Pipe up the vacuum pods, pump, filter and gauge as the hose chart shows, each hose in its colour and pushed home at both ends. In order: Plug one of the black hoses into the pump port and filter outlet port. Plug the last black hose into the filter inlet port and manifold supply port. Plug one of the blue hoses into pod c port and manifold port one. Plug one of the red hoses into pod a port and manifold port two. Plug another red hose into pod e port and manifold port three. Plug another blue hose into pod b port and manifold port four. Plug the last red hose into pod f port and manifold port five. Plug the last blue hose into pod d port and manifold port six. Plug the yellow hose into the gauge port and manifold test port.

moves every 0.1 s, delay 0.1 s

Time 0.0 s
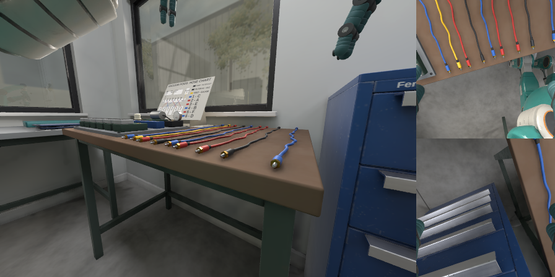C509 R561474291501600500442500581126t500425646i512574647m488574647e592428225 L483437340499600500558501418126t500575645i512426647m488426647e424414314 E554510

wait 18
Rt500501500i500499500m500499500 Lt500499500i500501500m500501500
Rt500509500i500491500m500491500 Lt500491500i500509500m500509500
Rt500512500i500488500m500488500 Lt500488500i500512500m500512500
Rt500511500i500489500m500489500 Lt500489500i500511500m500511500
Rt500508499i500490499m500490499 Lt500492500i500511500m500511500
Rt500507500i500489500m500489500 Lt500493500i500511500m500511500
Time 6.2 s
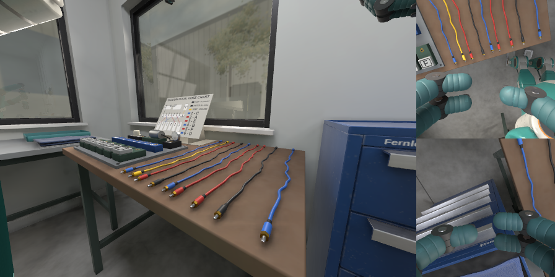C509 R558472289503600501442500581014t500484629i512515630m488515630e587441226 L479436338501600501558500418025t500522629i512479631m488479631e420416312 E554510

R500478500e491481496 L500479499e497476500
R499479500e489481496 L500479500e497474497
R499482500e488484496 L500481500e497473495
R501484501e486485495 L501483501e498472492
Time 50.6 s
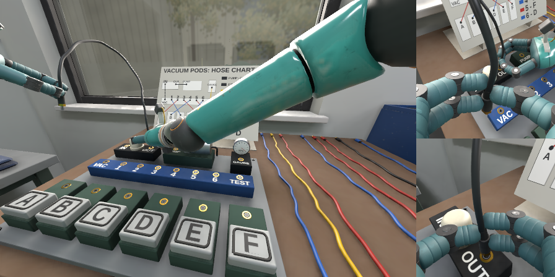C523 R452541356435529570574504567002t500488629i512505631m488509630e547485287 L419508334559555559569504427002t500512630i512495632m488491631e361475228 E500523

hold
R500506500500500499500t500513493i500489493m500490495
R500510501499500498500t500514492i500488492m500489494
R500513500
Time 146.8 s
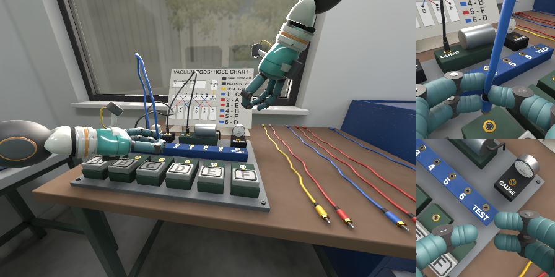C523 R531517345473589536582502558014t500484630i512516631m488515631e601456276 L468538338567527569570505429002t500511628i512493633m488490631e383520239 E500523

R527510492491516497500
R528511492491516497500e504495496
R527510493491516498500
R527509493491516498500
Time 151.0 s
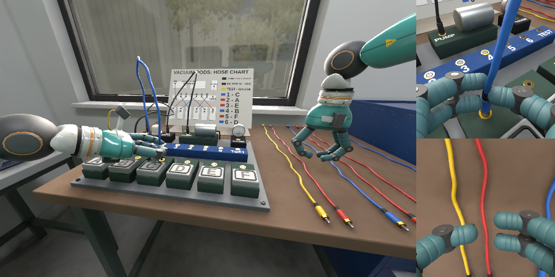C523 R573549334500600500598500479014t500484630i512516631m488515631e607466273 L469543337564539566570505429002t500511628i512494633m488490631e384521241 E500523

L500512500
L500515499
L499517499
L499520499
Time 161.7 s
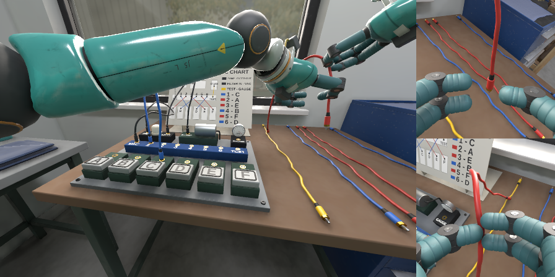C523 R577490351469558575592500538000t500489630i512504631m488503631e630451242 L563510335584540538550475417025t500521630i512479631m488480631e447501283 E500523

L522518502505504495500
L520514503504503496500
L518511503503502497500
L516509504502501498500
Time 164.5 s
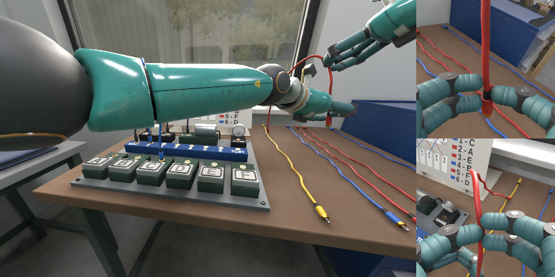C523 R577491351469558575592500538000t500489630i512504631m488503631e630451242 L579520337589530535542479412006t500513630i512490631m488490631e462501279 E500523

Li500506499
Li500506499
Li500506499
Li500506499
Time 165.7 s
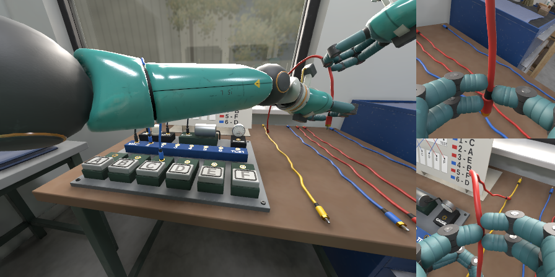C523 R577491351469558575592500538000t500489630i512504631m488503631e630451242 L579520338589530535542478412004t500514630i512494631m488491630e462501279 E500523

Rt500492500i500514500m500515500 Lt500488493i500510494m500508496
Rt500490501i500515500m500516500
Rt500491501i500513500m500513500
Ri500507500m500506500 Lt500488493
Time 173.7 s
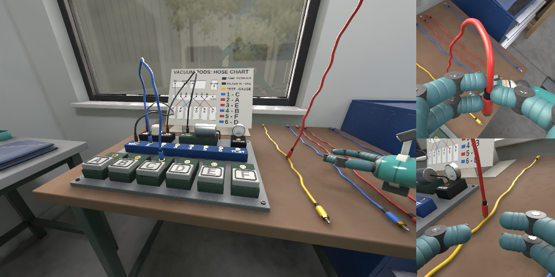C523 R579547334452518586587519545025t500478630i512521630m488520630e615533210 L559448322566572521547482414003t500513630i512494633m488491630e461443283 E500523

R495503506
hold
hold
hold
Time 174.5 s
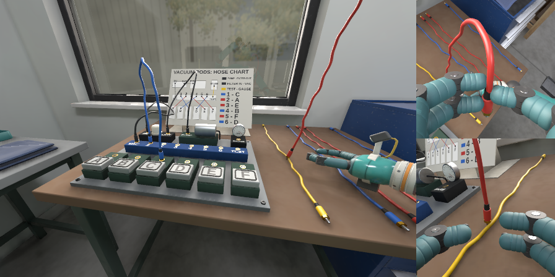C523 R575549341453518586588519544025t500478630i512521630m488520630e612535216 L559448322566572521547482414003t500513630i512494633m488491630e461443283 E500523

R489505521499501499500
R491503518499501499500
R492504515
R493503513
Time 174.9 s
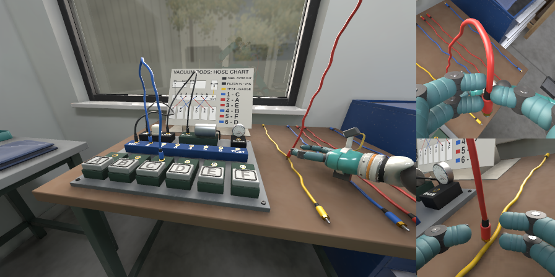C523 R571551350454519587588518543025t500478630i512521630m488520630e609534226 L559448322566572521547482414003t500513630i512494633m488491630e461443283 E500523

R493503511
R496502507
hold
hold
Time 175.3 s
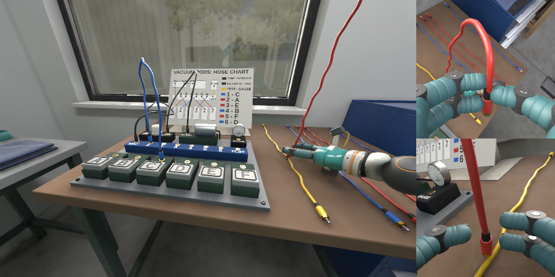C523 R568552355454520587588518543025t500478630i512521630m488520630e606535230 L559448322566572521547482414003t500513630i512494633m488491630e461443283 E500523

Rt500506500i500496500m500496500
Ri500495500m500495500
Rt500506500m500495500
Ri500495500m500495500
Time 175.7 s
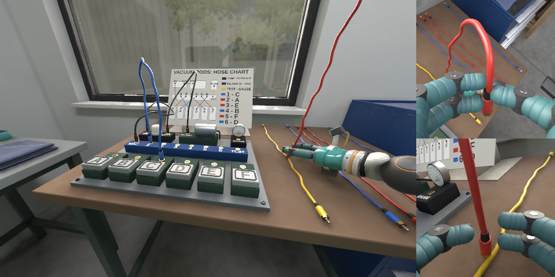C523 R568552355454520587588518543019t500482630i512518630m488518631e606535230 L559448322566572521547482414003t500513630i512494633m488491630e461443283 E500523

Rt500502500i500495500m500495500
Rt500502500i500495500m500495500
Rt500503500i500495500m500495500
Rt500504500i500495500m500495500
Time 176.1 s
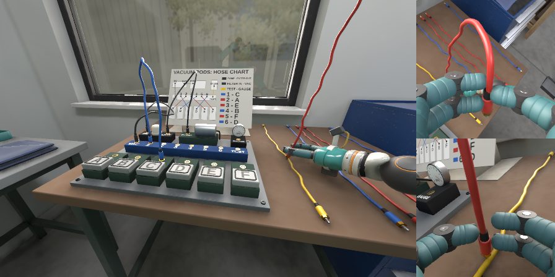C523 R568552355454520587589518543010t500485630i512513630m488512631e606535230 L559448322566572521547482414003t500512630i512494633m488491630e461443283 E500523

Rt500499500i500495500m500500499
Ri500495500m500501499
Rt500501499i500500499m500498499
Rt500504498i500500499m500496499
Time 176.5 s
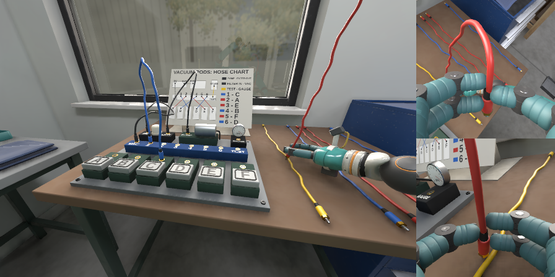C523 R568552355454520587589518543006t500485630i512507631m488511631e606535230 L559448322566572521547482414003t500512630i512494633m488491630e461443283 E500523

Rt500505498i500500499
hold
hold
R499478495t500506496i500497498m500494497e516488498 L480507502502499499500
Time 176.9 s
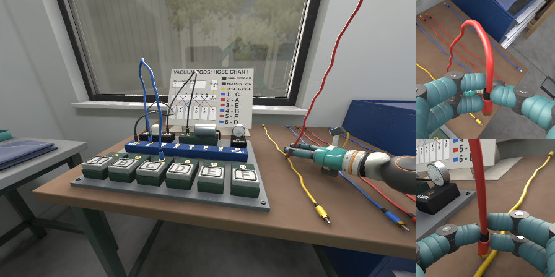C523 R568552355454520587589518543004t500487629i512507630m488510631e606535230 L559448322566572521547482414003t500512630i512494633m488491630e461443283 E500523

R497457491500499499500t500509495i500494497m500491496e525480497 L459514504503498499500
R490452492500497499500t500511494i500493496m500490495 L448517505503497499500
R482458495499495499500 L449517504503497499500
R475465498499491498500t500510494i500494497 L451518504503497499500
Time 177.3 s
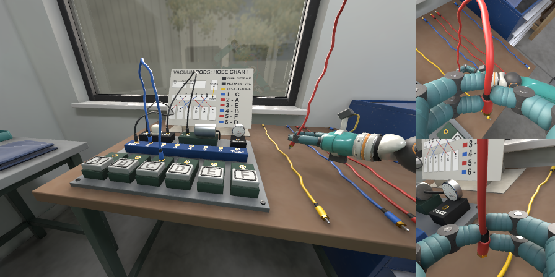C523 R566538352452520586588517545002t500489629i512506629m488509631e613529230 L545453323566570526549484414003t500512629i512494633m488491630e445449287 E500523

R467471501499488497500m500490495 L451517505503497499500
R459478505498485497500 L452516504503497499500
R452482507498482497500i500494497 L451517504503497500500e456521493
R450484508499481496500 L451517504503497500500
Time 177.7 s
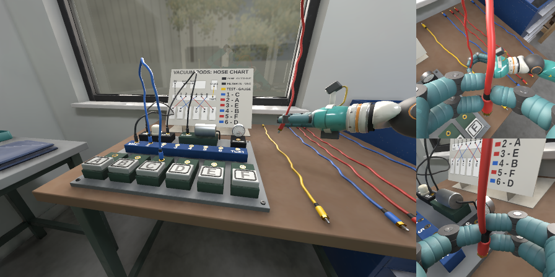C523 R552525352440524576580515558001t500489629i512506629m488509631e614523239 L524460325567567532553488416003t500512629i512494633m488491630e423458287 E500523

R449486508499481496500 L452517505503497499500
R449486508499482496500 L452516504503497499500
R448488507499484496500 L451517504503497499500
R448491507500487496500 L451518504503497499500
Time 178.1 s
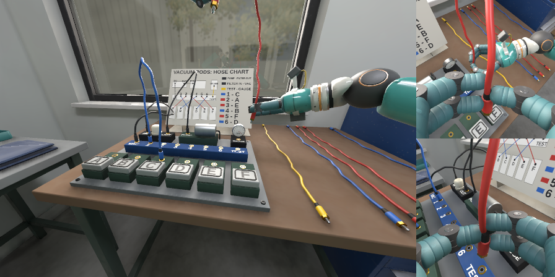C523 R529519355423529557562512578001t500489629i512506629m488509631e605517256 L503467328566565539557491418003t500512629i512494633m488491630e404467281 E500523

R448495506502490496500 L452518504503497499500
R447500505504493497500 L452519504503497499500
R447504504505496497500e465501517 L453519504504497499500
R446506504505498497500e464502514 L453519504504497499500
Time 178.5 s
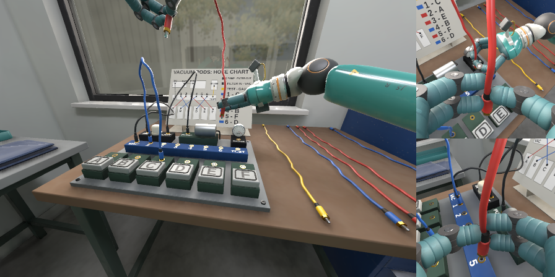C523 R507517358417533545549507587001t500489629i512506629m488509631e591514268 L482475330565561545561494421003t500512629i512494633m488491630e387474269 E500523

R446506504506499497500 L452519504503497500500
R446508503507500497500 L452520503503497500500
R447508503507500498500 L452519504503497499500
R452510503506500498500 L453519504503497499500
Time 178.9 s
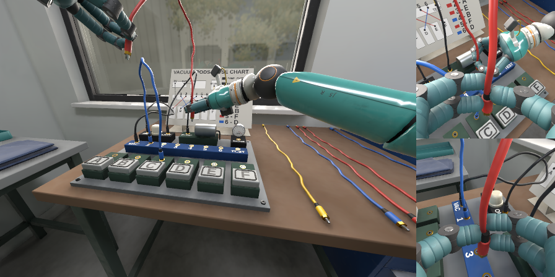C523 R483520360417532545547497588001t500489629i512505629m488509631e576514274 L461483331563558551564497423002t500512629i512494633m488491630e374479254 E500523

R459514503505500498500 L453520504503497499500
R467518504503500499500 L453520504503497499500
R474522504502500499500 L452519504503496499500
R483525504 L453519504504496499500
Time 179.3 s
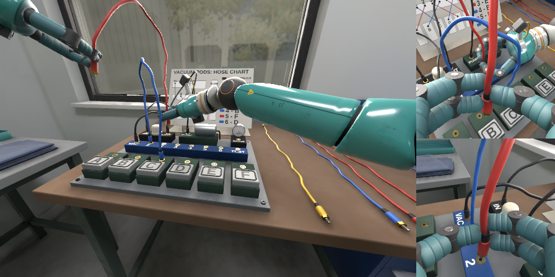C523 R465526361417531547546490588001t500489629i512505629m488509631e560514276 L441492333562555556568499426002t500512629i512494633m488491630e366481240 E500523

R489527503501500500500 L456518503504497499500
R495517502 L473511502
R499506501
L500500501
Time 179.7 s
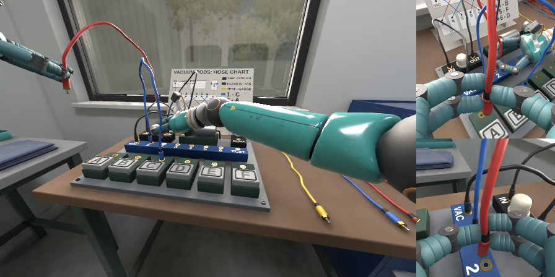C523 R459536363418531547546489588001t500489629i512505629m488509631e552515275 L423499335560551561571502429002t500512629i512494633m488491630e363484230 E500523

hold
hold
hold
hold
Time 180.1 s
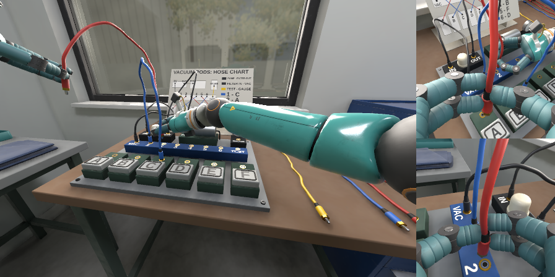C523 R459536363418531548547489588001t500489629i512505629m488509631e552515275 L423499335560551561571502429002t500512629i512494633m488491630e363485230 E500523

hold
R500505502501499497500
R500510504502499494500
R499510502
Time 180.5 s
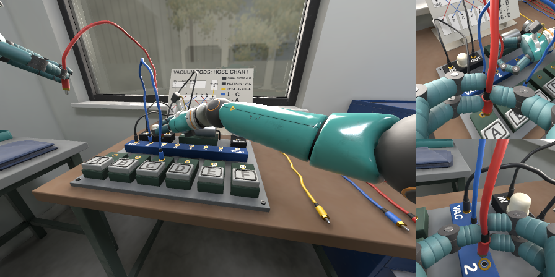C523 R460537363418532547546488588001t500489629i512505629m488509631e551515275 L423499335560551561571502429002t500512629i512494633m488491630e363484230 E500523

R500508501
R501507500
R500507500
hold
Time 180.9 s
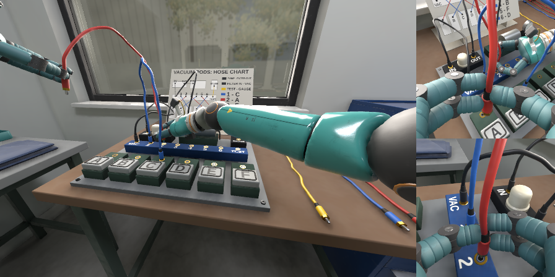C523 R460541364419534547545485588001t500489629i512505629m488509631e550514275 L423499335560551561571502429002t500512629i512494633m488491630e363484230 E500523

hold
R501501500
hold
R500502500
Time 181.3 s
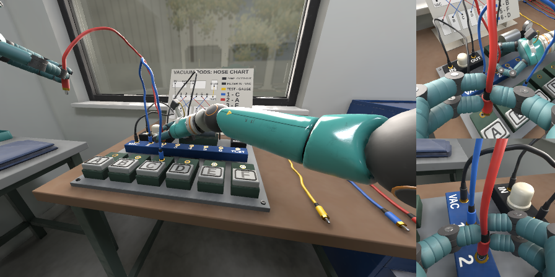C523 R459542364419534547545485588001t500489629i512505629m488509631e549515275 L423499335560551561571502429002t500512629i512494633m488491630e363484230 E500523

R500505500
R501508500501500500500
hold
R501506500
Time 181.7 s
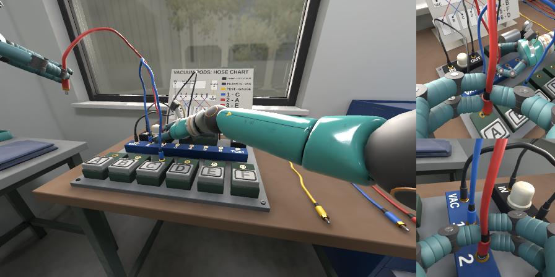C523 R459542364419534548545484588001t500489629i512505629m488509631e549515275 L423499335560551561571502429002t500512629i512494633m488491630e363485231 E500523

hold
hold
R501503500
R500501500
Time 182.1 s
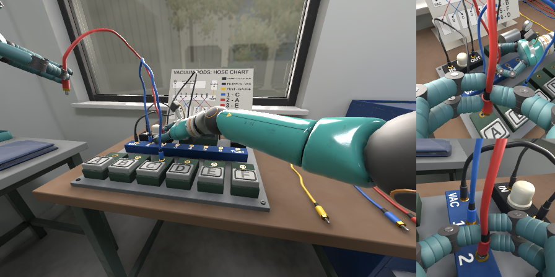C523 R459543364419534548545484588001t500489629i512505628m488509631e548515275 L423499335560551561571502429002t500512629i512494633m488491630e363485231 E500523

R500500500t500505496i500499499m500495497
Rt500496500i500508501m500504499
Rt500490502i500514502m500510500
Rt500489502i500514502m500511500
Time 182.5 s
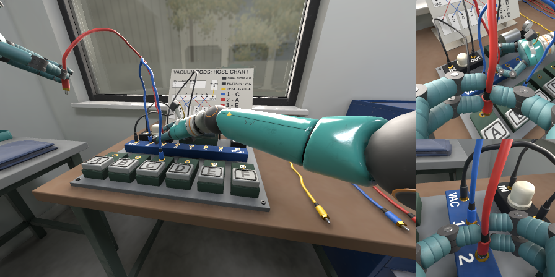C523 R459542364419534548545484588003t500488629i512507629m488510630e549515275 L423499335560551561571502429002t500512629i512494633m488491630e363484230 E500523

Rt500491501m500510501
Rt500496499i500504500m500504500
Rt500499499i500501500
Rt500501500
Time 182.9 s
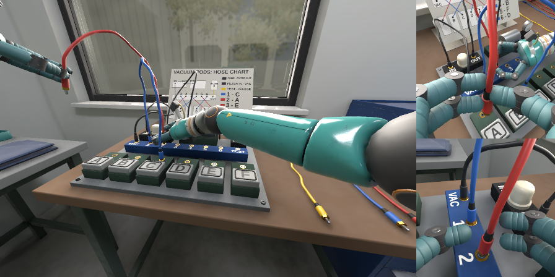C523 R459543364419534548545484588026t500478630i512520631m488521631e549515275 L423499335560551561571502429002t500512629i512494633m488491630e363484230 E500523

hold
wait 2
R501500500495502505500
R502499501490504509500
R502499501488504511500
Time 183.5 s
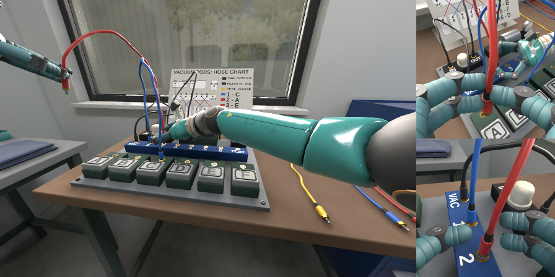C523 R460542364419533548547488588025t500479630i512520631m488521630e549515274 L423499335560551561571502429002t500512629i512494633m488491630e363484230 E500523

R502498501489504511500
R501500501493502507500
hold
hold
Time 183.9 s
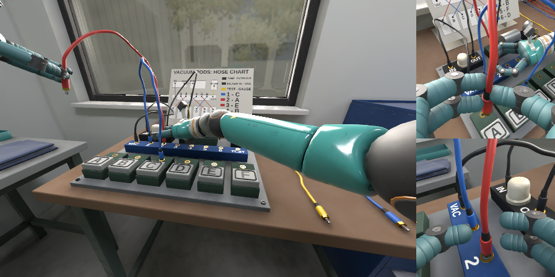C523 R460542364417528547551508586025t500479630i512520631m488521630e548517273 L423499335560551561571502429002t500512629i512494633m488491630e363484230 E500523

hold
Rt500505500i500495500m500495500
hold
Ri500495500m500495500
Rt500503500i500495500m500495500
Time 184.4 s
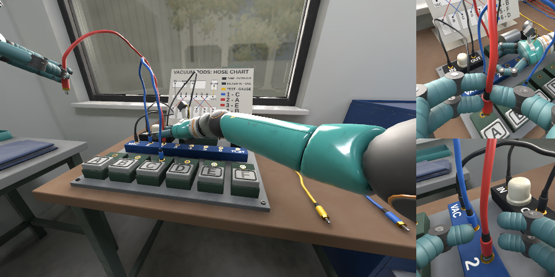C523 R460542364416528547551508586019t500482630i512517631m488518630e548517273 L423499335560551561571502429002t500512629i512494633m488491630e363484230 E500523

Ri500495500m500495500
Rt500503500i500495500m500495500
Rt500503500i500495500m500495500
Rt500504500i500495500m500500499
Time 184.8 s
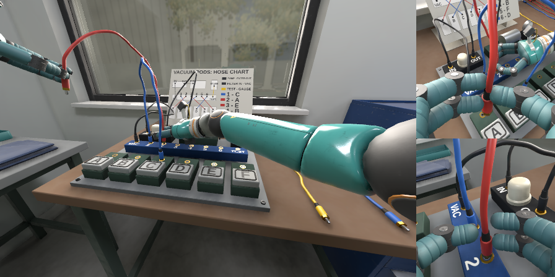C523 R460542364416528547551508586010t500485630i512512631m488513631e548517273 L423499335560551561571502429002t500512629i512494633m488491630e363484230 E500523

Rt500504500i500495500m500501500
Rt500499500i500495500
Rt500498499i500495500
Ri500494499
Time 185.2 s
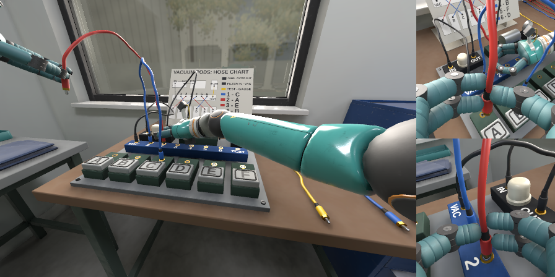C523 R460542364416528547551508586006t500487631i512508631m488513631e548517273 L423499335560551561571502429002t500512629i512494633m488491630e363484230 E500523

Ri500494499
Rt500504498i500499498m500499499
Rt500506498i500498498m500497499
hold
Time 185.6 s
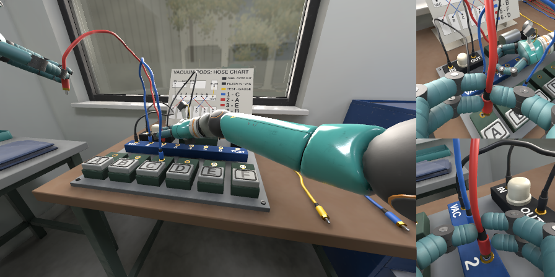C523 R460542364416528547551508586007t500485630i512504631m488513631e548517273 L423499335560551561571502429002t500512629i512494633m488491630e363484230 E500523

Rt500505498
hold
Rm500498499
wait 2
R500500499503500501500t500508495i500493496m500495497
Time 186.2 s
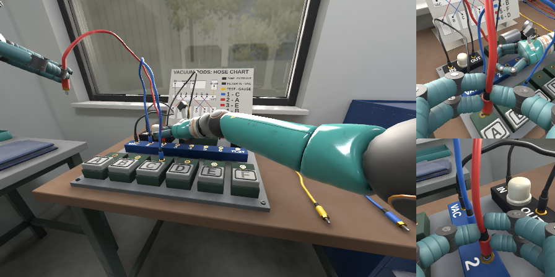C523 R460542364416528547551508586004t500487630i512505631m488511630e548517273 L423499335560551561571502429002t500512629i512494633m488491630e363484230 E500523

R500501498505500502500t500514491i500489493m500490495
R500504498504500502500t500518488i500485491m500487493
R500507499i500486491
R500510499
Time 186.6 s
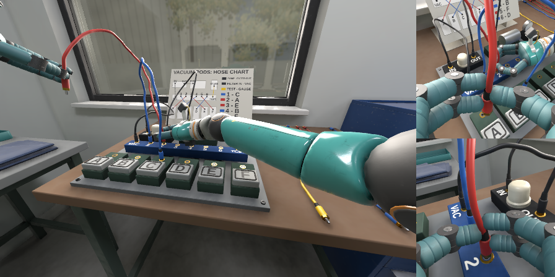C523 R460542364416524549551505586001t500489629i512504630m488510629e547519272 L423499335560551561571502429002t500512629i512494633m488491630e363484230 E500523

R500514498m500487493
R500518499
R500521499
R500517499i500486492
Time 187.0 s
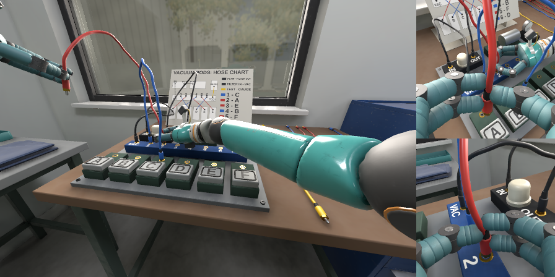C523 R460544365416523549551504586000t500490629i512504630m488510629e545519272 L423499335560551561571502429002t500512629i512494633m488491630e363485231 E500523

hold
R501513499
R501510499
R501509499
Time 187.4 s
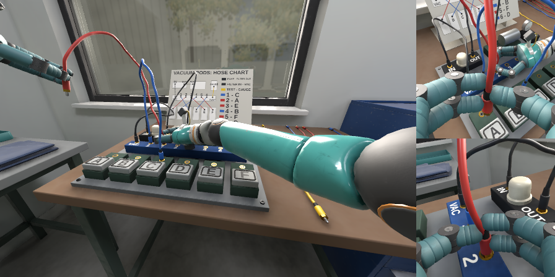C523 R460544365416523549551504586000t500489629i512503629m488510629e544518272 L423499335560551561571502429002t500512629i512494633m488491630e363485231 E500523

hold
hold
hold
R500504500
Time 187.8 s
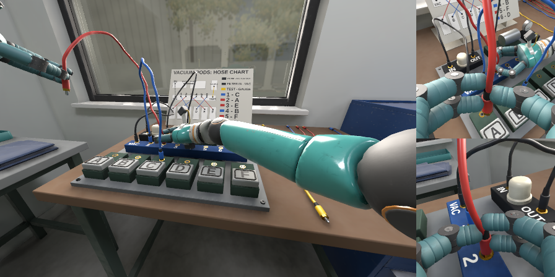C523 R460544365416524549551504586000t500489629i512503629m488510629e545519272 L423499335560551561571502429002t500512629i512494633m488491630e363485231 E500523

R500500500
R500499500
Ri500487492
Rt500510492i500493495m500492495
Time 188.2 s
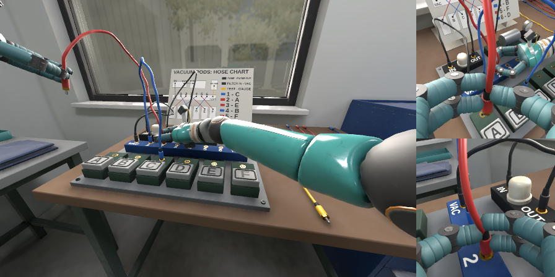C523 R460544364416524548551505586000t500489629i512503629m488510630e546519272 L423499335560551561571502429002t500512629i512494633m488491630e363484230 E500523

Rt500500498i500506499m500501499
Rt500492501i500514501m500508501 L500501500
Rt500491501i500515501m500509501
Rt500491502i500512502m500509502
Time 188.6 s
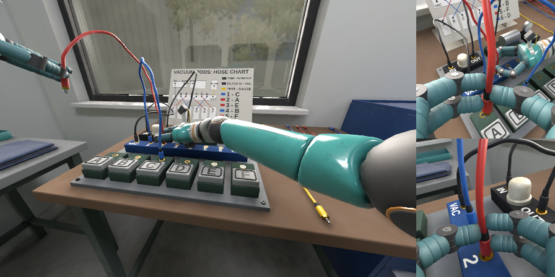C523 R460543364416524549551505586007t500487629i512509629m488512629e546519272 L423498335560551562571502429002t500512629i512494633m488491630e363484230 E500523

Rt500496500i500505501m500504501
Rm500501500
hold
Rt500501500
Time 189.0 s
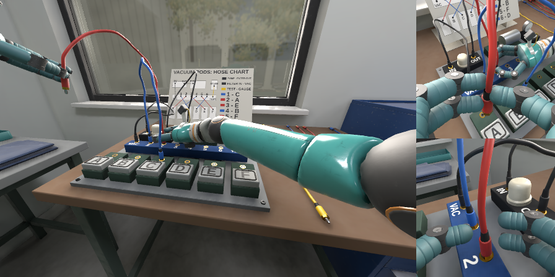C523 R460543364416524549551505586023t500479630i512519631m488520631e546519272 L423498335560551562571502429002t500512629i512494633m488491630e363484230 E500523

hold
hold
hold
hold
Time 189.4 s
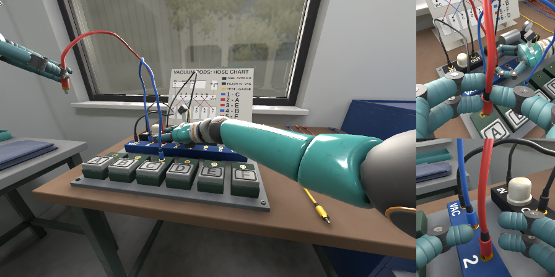C523 R460543364416524549551505586022t500480630i512519631m488519630e546519272 L423499335560551561571502429002t500512629i512494633m488491630e363484230 E500523

R500502500
hold
hold
hold
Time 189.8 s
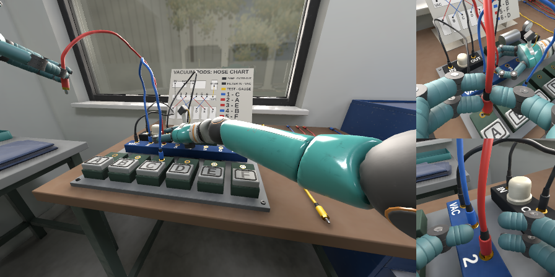C523 R460544364416524549551505586022t500480630i512519631m488519630e546519272 L423499335560551561571502429002t500512629i512494633m488491630e363484230 E500523

hold
hold
R513496493 L503520504504499497500
R526490486 L507539509507499494500
